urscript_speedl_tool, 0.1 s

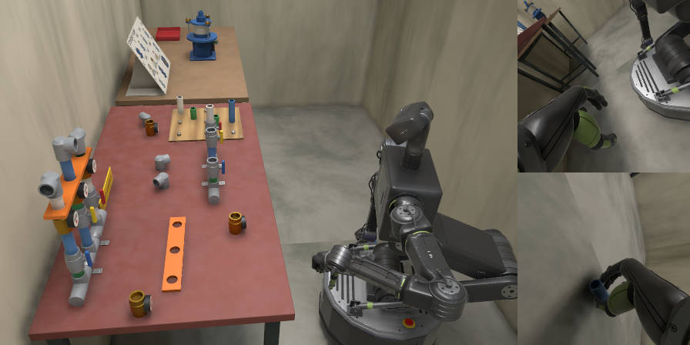R 603 1669 1756, 42 89 18, -40 1 92, 21, tips 15 29 124, 23 65 125, 7 64 125, -10 40 58, -21 39 53. L 254 1128 1025, 1 100 0, 16 0 -99, 57, tips 15 -11 124, 24 -82 126, 6 -83 125, -10 -40 66, -21 -39 59. Base. Camera 1702, 1 57 82, 100 -2 0

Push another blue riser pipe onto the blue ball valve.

speedl(in_tool([-0.047, -0.005, -0.101, 0.00, 0.00, 0.00]), a=5) # right
rq_move(240) # right
set_thumb([0.000, 0.000, 0.000]) # right
set_index([0.000, 0.000, 0.000]) # right
set_middle([0.000, 0.000, 0.000]) # right
set_ring([0.000, 0.000, 0.000]) # right
set_little([0.000, 0.000, 0.000]) # right
speedl(in_tool([0.000, 0.000, 0.000, 0.00, 0.00, 0.00]), a=5) # left
rq_move(104) # left
set_thumb([0.000, 0.000, 0.000]) # left
set_index([0.000, 0.000, 0.000]) # left
set_middle([0.000, 0.000, 0.000]) # left
set_ring([0.000, 0.000, 0.000]) # left
set_little([0.000, 0.000, 0.000]) # left
set_base([0.000, 0.000, 0.00])
